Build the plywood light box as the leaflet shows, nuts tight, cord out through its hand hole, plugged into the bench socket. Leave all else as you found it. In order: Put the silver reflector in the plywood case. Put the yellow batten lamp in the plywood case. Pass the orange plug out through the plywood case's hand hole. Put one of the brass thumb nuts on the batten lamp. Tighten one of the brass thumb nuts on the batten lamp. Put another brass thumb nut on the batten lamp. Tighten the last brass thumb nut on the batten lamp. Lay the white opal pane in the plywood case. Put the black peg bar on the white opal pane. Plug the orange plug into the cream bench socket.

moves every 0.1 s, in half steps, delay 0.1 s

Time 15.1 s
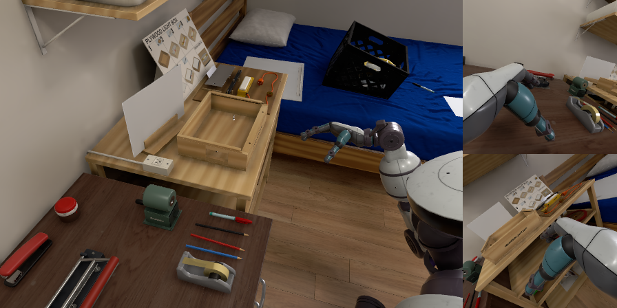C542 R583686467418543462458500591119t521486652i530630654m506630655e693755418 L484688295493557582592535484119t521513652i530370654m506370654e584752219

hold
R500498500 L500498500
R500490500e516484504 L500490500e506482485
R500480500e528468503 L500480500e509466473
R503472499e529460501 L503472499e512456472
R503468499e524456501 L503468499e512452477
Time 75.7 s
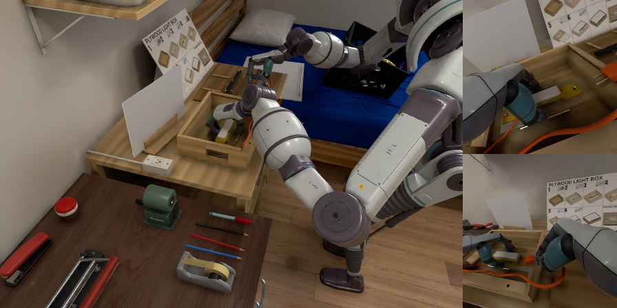C542 R526660525473576441406493534000t522550652i525565653m509555580e660662603 L502685485507597523596500472049t522470652i529398654m506404654e569650358

Ri501493498m500501499 L499500502t500517502i500503500m499483501
L499474502t500519502i500503500m499482501e487486498
L498446499t499520501i500503500m499482500e478478495
L496428491500500500500t499517500i500503500m499492500e478472491
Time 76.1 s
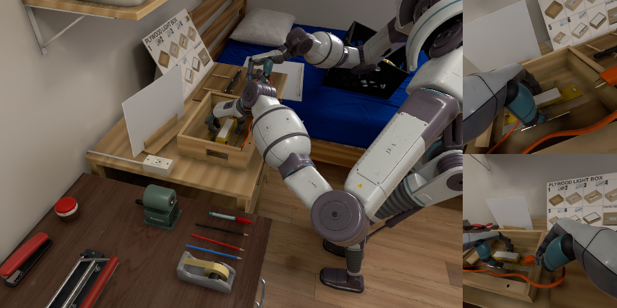C542 R526660525473576441406493534000t522550652i525565653m509556579e660661603 L502679485507597523596500472071t522486654i529401654m505387655e566647358

Rt500509497i501492497 L492422480502500501500t500501500m500508500e482468482
L484414465504500502500t500493500m501512500e487456469
L482416452505500503500t500491500m501512500e495452457
L478420442505500503500t500493500m500507500
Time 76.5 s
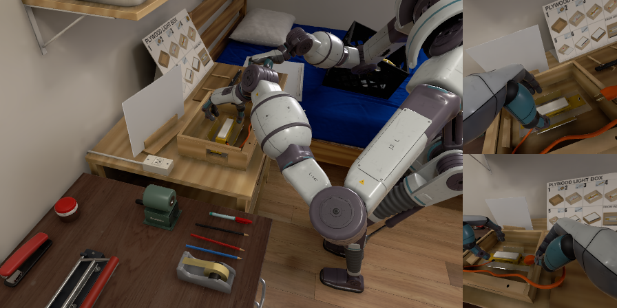C542 R526660525473576441406493534000t522550652i525565653m509556579e660661603 L499662478505596526596502472064t521485653i529403654m506397655e564639352

L479432435505500503500m500504500
L478452424508500502500m500503500
L480474411509500500500m500503500
R500500500 L481490401512500499500
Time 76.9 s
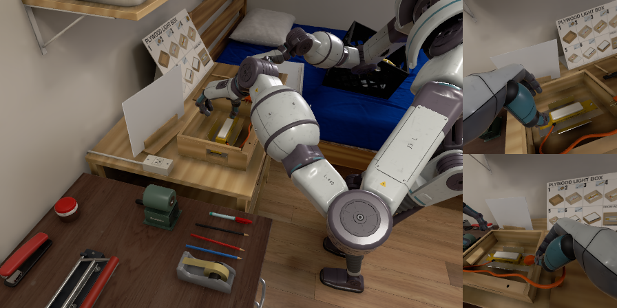C542 R526660526473576441406493534000t522550652i525565653m509556579e660661603 L494651462504595531596505473059t521481653i529403654m506401655e570627337

L481496396512500499500e563418411
R500500500501500498500 L481500396512500499500e563408417
L481500396512498499500e561398425
L481502396510498498500e553388437
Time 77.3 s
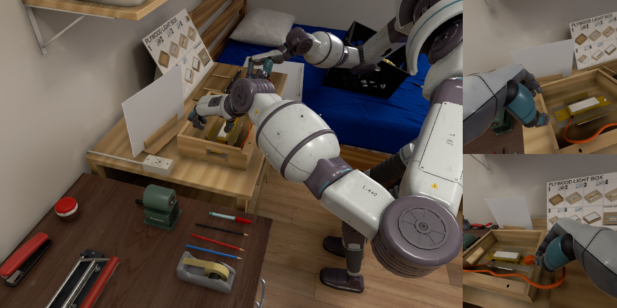C542 R526660525473576441406494534000t522550652i525565653m509556579e660661603 L490650440504592539596507474058t521481653i529403654m506403655e583608319

L482500403510500498500
L488500440507500499500
L495500479
L498502499
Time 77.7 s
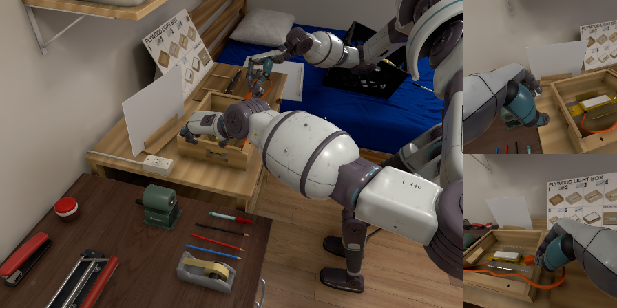C542 R526660525473576441406494534000t522550652i525565653m509556579e660661603 L488650427505590543596508474058t521481653i529403654m506403655e589592312

hold
hold
Li500499500
Lt500504501i499494502m500507497
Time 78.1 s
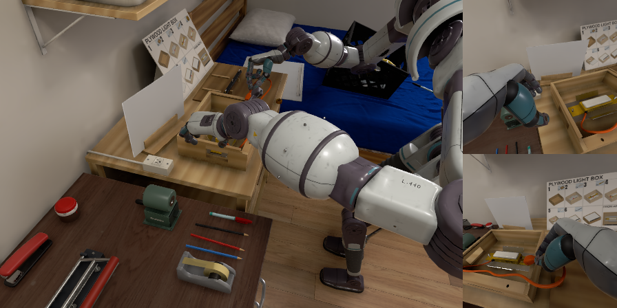C542 R526660525474576441406494534000t522550652i525565653m509556579e659661603 L488650427505590543596507474058t521481653i529403654m506403655e589593312

Lt500514501i497484502m501523484
Lt500524500i494474499m502538462
Lt501524499i493475497m502532451
Lt500520497m502519461
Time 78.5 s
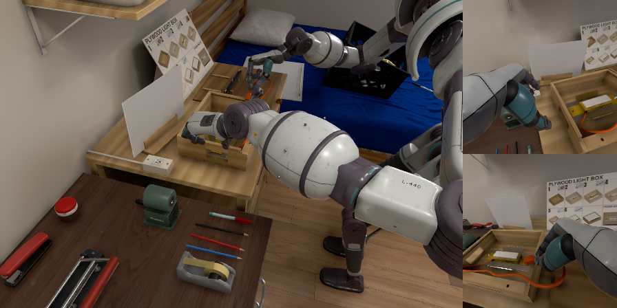C542 R526660525474576441406494534000t522550652i525565653m509556579e659661603 L488650427505590543596507474070t521499654i525382656m507435628e589593312

Lm501507479
Lm501503491
Li500499500m500501493
hold
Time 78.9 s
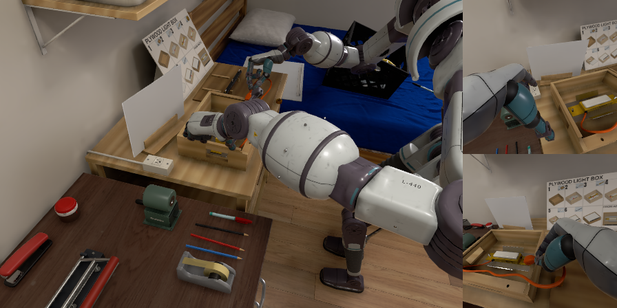C542 R526660525474576441406494534000t522550652i525565653m509556579e659661603 L488650427505590543596507474085t521513652i522371653m509446596e589593312

Lm500499497
hold
hold
hold
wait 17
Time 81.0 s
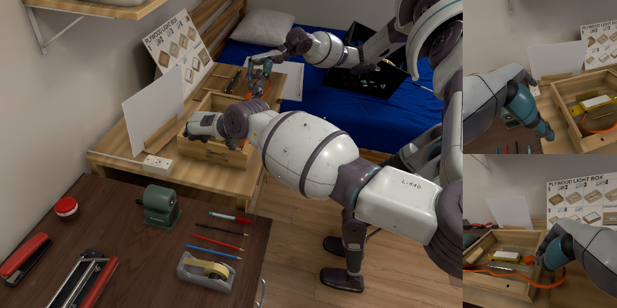C542 R526660525474576441406494534000t522550652i525565653m509556579e659661603 L488650427505590543596507474085t521514652i522370653m509445593e589593312

hold
hold
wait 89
R497496496511502497500
R496492491524502492500t501504498i501497498m500499502
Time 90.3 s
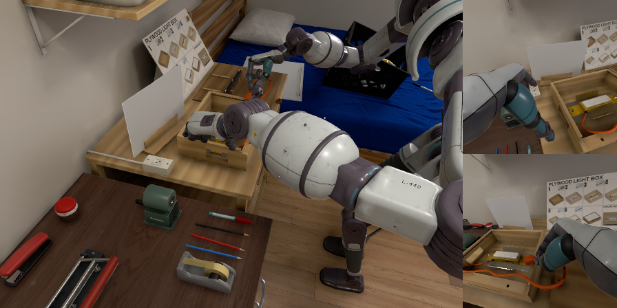C542 R526660525474578443406493534000t522550652i525565653m509556579e658662603 L488650427505590543596507474085t521514652i522370653m509445593e589593312

R495490488530502490500t500494501i499507501m500496505
R492492489530502490500t500486501i498516501m500498511
R494492490531502489500t500485502i498516502m500499507
R495490488532504490500m500500505
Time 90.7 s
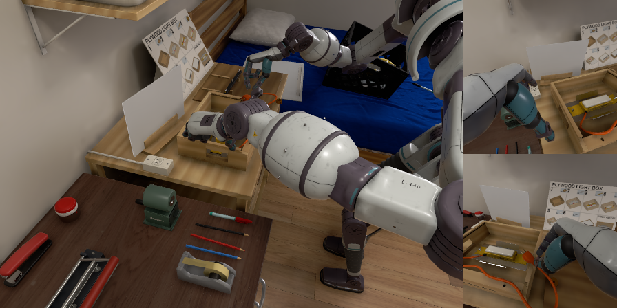C542 R525659524479590462406493534006t522539653i524578654m509554588e644661601 L488650427505590543596507474085t521514652i522370653m509445593e589593312

R495490488531504491500m500500503
R495492488530502490500
Rm500500503
R499498497506500496500m500501502
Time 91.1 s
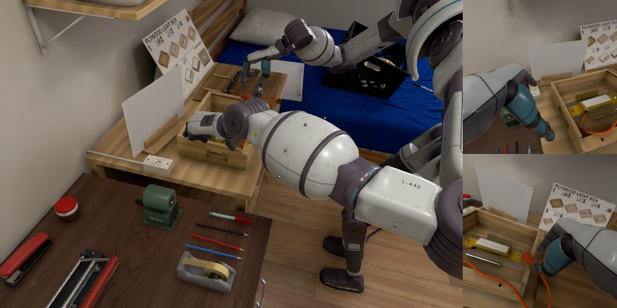C542 R524657523484597480407491535013t522534654i523582655m509553591e631659598 L487650427505590543596507474085t521514652i522370653m509445593e589593312

Rm500501502 L502500501
hold
hold
hold
hold
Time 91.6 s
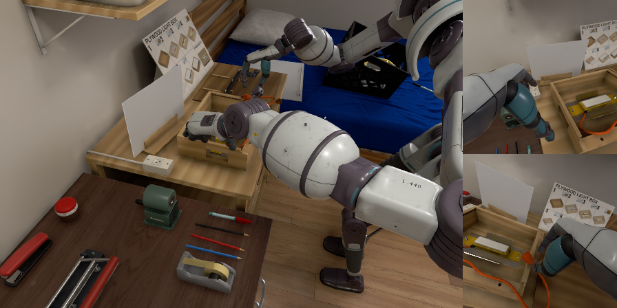C542 R524657523484597481407491535014t522534654i523582655m509554592e631659597 L488650427505590543596507474085t521514652i522370653m509445593e589593312

hold
hold
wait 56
R503504504488508505500e523508503
R504510505475514510500
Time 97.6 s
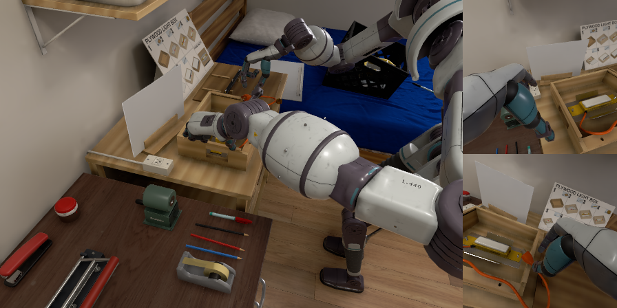C542 R524657523484597480407491535014t522534654i523582655m509554592e632660598 L488650427505590543596507474085t521514652i522370653m509445593e589593312

R506512505469518511500
R506510505469518511500
R506512505469518511500
R506512505469518511500
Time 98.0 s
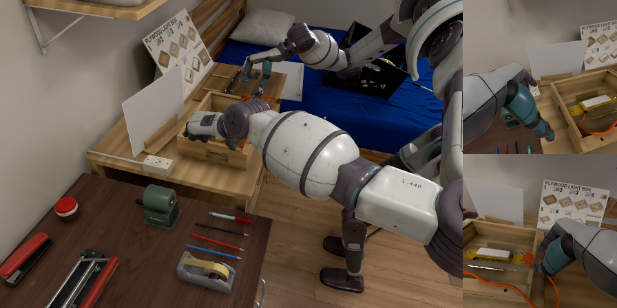C542 R525659523473589462413494549014t522534654i523582655m509554593e646666595 L488650427504590543596508474085t521514652i522370653m509445593e589593312

R506512505469518511500
R505512503469518511500e563526474
R505514503472518510500e559524472
R504516502477516511500
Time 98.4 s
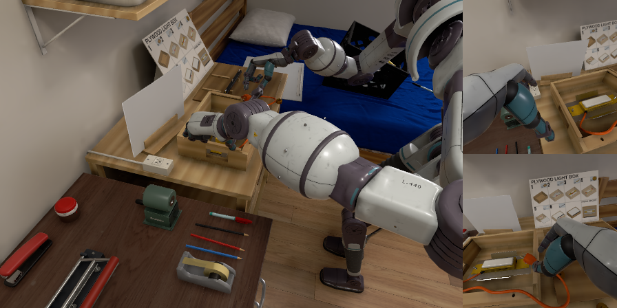C542 R525661523460576448420500560014t522534654i523582655m509554593e659672590 L488650427505590543596508474085t521514652i522370653m509445593e589593312

R499520497486510506500
R496524491
R492524489
R493526492
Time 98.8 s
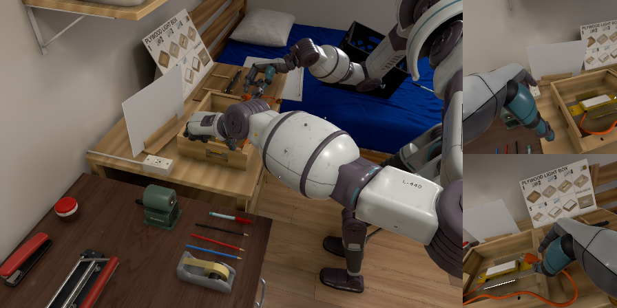C542 R525665522455569444424503565014t522534654i523582655m509554593e663675585 L488650427505590543596507474085t521514652i522370653m509445593e589593312

R496516495
Rt498500500
Rt497500500
Rt497504500i500496500
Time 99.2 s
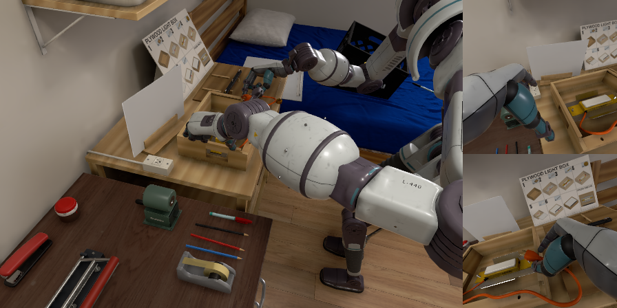C542 R524667521455569444424503565014t524534654i523582655m509554593e664676584 L488650427505590543596507474085t521514652i522370653m509445593e589593312

Rt497506500i500494500
Ri500494500
Rt497507499i500494500
Rt497508499i501493500
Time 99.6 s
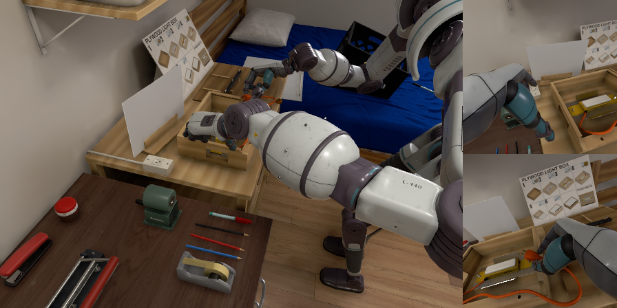C542 R524667521454569444424503565009t524536654i523577656m509554593e664676584 L488650427505590543596507474085t521514652i522370653m509445593e589593312

Rt497508499i501492500
Rt497509499i501491499
Rt497504499i502489499
Rt497514496i502486496m500500499
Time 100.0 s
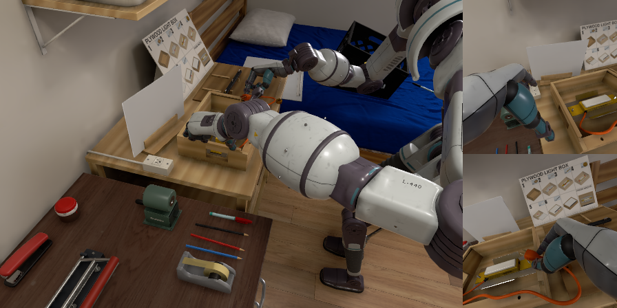C542 R524667522454569444424502565006t525538655i524574657m509554593e664676583 L488650427505590543596507474085t521514652i522370653m509445593e589593312

Rt498522493i504478492m500500496
Rt499530489i505473488
Rm500500496
R499498497501494498500m500500496
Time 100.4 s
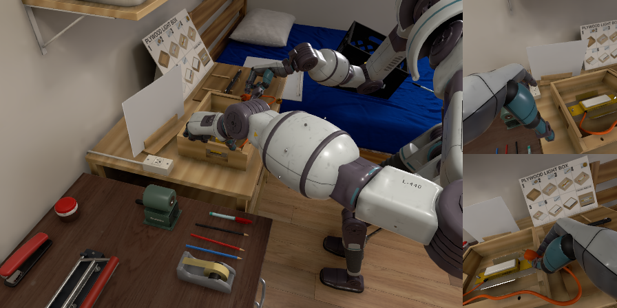C542 R524667522454569445424502566002t526540654i524571656m509554589e664676583 L488650427505590543596507474085t521514652i522370653m509445593e589593312

R496488495504490497500t498527490m500500496
R492478494504486497500
R492470494504486497500t500523493i504476491m500500496
R494468495505486498500t501520494i504478492m500500496
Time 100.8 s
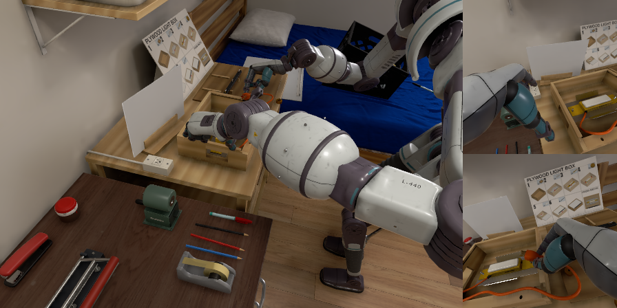C542 R523663520460571443419502559001t523541654i524572656m509554584e658673588 L488650427505590543596507474085t521514652i522370653m509445593e589593312

R495470493505486498500t501519494i503480493e467476530
R496478495503490499500t501516495i503482494m500500496e476480526
R498488499t501515496i503484495m500501497e489490512
R500496500500498500500t501513496i503485495e498498504
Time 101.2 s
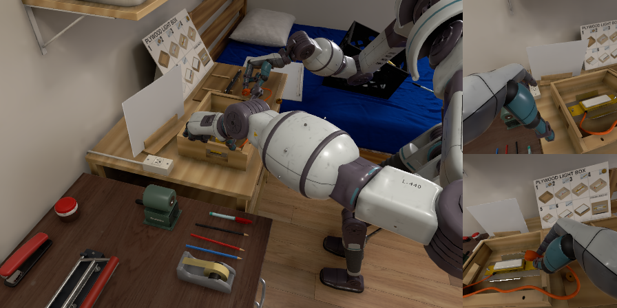C542 R522659519464573442416501554002t523541654i524572656m509555579e653670592 L488651427505590543596507474085t521514652i522370653m509445593e589593312

Rm500501499
Ri502485495
Rt501514496
hold
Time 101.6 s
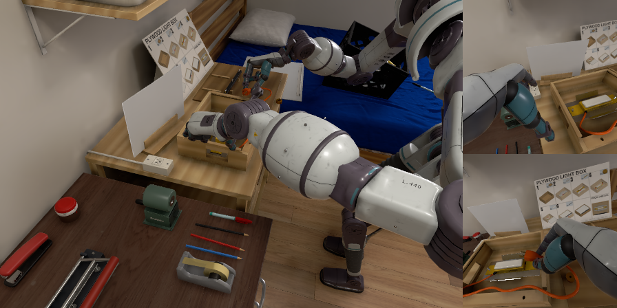C542 R522659519464573442415501553003t523540654i524572656m509556578e653669592 L488650427505590543596507474085t521514652i522370653m509445593e589593312

hold
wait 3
Rt502514496
hold
hold
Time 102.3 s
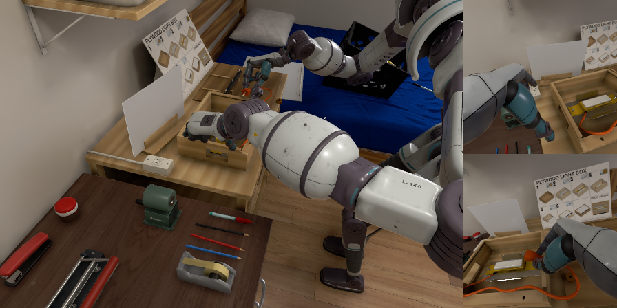C542 R522659519464573442415501553003t523540654i524572656m509556578e653669592 L488650427505590543596507474085t521514652i522370653m509445593e589593312

hold
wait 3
Rt503515496
hold
hold
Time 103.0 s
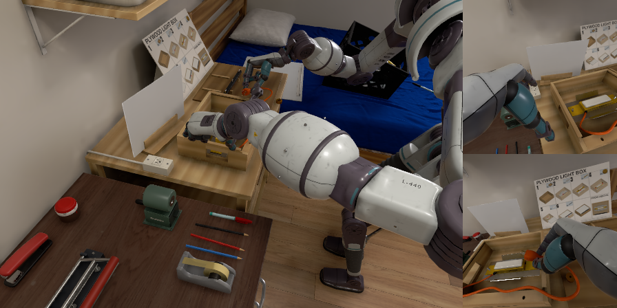C542 R522659519464573442415501553003t524540654i524572656m509556578e653669592 L488650427505590543596507474085t521514652i522370653m509445593e589593312

hold
hold
R487502469504492497500 L499506502t501491502i500503501
R472504436509486496500 L501510503t501488502i500506502
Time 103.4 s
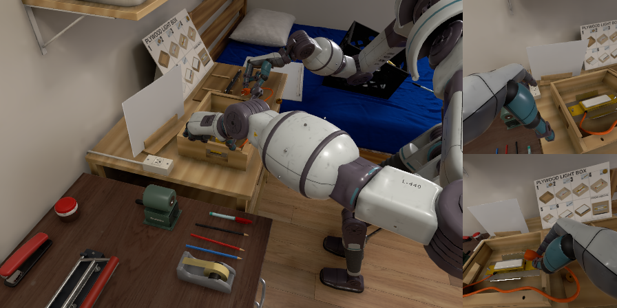C542 R522659517466574442414501551003t525540654i524572656m509556578e651670591 L488651427505590543596507474084t521512652i522371653m509445593e589593312

R464504421511484497500t502516496 L501514503t500485501i500510502
R464502421511484497500t502518495i503483494 L499514502t500488500i500510501
R466502422509484496500t502520494i503480493e421498466 L500514504t500490500i500510500
R467502425509484496500t503522493i504478492 L502512505t500490500i500509500
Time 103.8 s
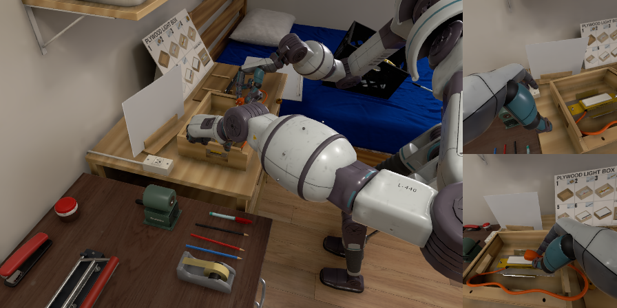C542 R514660500475579444409500541003t525541654i524572656m509556578e634671583 L488654428505590543596507474061t522495653i522384655m509445593e589596313

R467504425511484497500t503524492i504475491 L502512505t500490500i500510500
R469506425510486498500t504527490i505473489 L501512503t500489500i500511500
R471510434505490498500 L501512503t500490500i500510500
R477516443503494499500e464502466 L501512503t500490500i500510500
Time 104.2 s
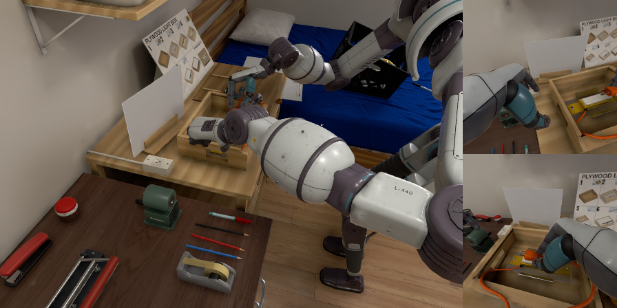C542 R508662485483583447405500531002t525541654i524571656m509556578e620670574 L488657429505590543596507474042t522483653i522396655m509445593e589598314

R482522452t503523492i504476491 L502512505t500492500i500510500
R484526456500500500500t503521493i504479492 L502512505t500493500i500511500
R483530458t502514496i502486495 L502514505t500499500i500503500
R483530458t502513496 L501514503t500489498i501512498m500500497
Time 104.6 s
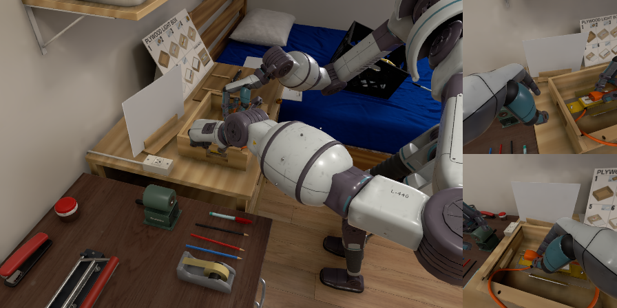C542 R504667475484584448405500530002t525541654i524572656m509556578e615672567 L488659430505590543596507474028t522475653i522408655m509445593e588600314

R485530463 L501514503t500501500i500503500m500501500
R490528468t502514496i502484495 L500512504t500499500i500503500m500500501
R492530476t502514496i502486495e500506482 L502514505i500498501m500500502
R493528478i502486496e502506487 L503514504501498498500i500499500
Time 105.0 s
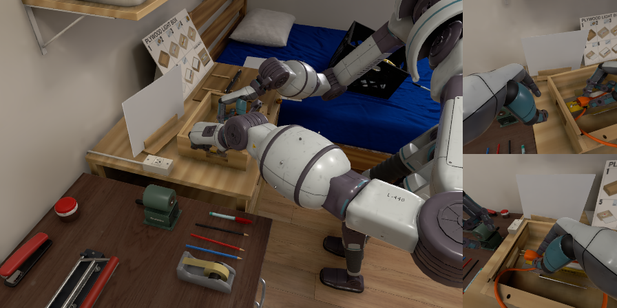C542 R501674468484584448405500530003t525541654i524572656m509556578e614674561 L489662431505590543596507474024t522473653i522411655m509446593e588603315

R494530481e505506487 L503514504
R496530482 L500512504500500500500
R497518489 L500512504
L501514503
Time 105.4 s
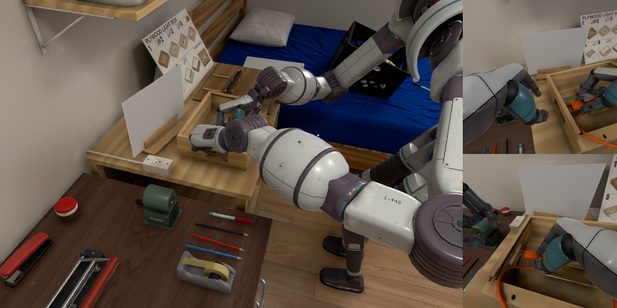C542 R500680465484584448405500530003t525541654i524572656m509556578e615675558 L489665432505590543596507475025t522473653i522411655m509446593e588605316

L501512503
L500510504
L501508503
hold
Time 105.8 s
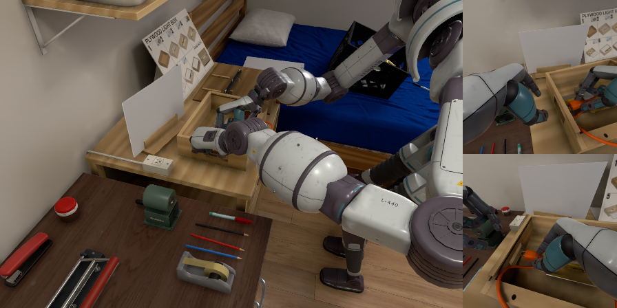C542 R500679465483584448405500530003t525541654i524572656m509556578e615675558 L489667432505590543596507475025t522473653i522411655m509446593e588607316

hold
hold
R499504493497506501500
R497506485495512502500
R496506478t503514496i503484495
